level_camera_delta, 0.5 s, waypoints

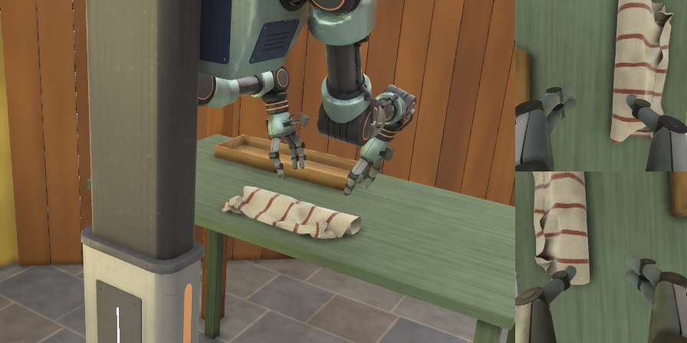R 279 561 1516, -27 95 18, 55 0 84, 72, tips 0 -45 145, 12 44 147, -12 44 147. L 117 561 1624, 26 95 -17, -55 0 -84, 72, tips 0 45 145, 12 -44 147, -12 -44 147. Base. Camera 660, 2 34 94, 100 -6 0

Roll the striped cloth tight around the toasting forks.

R501500501500500500501t500500500i500500500m500499500 L500500501500500500501i500500500m500500500 B435483499
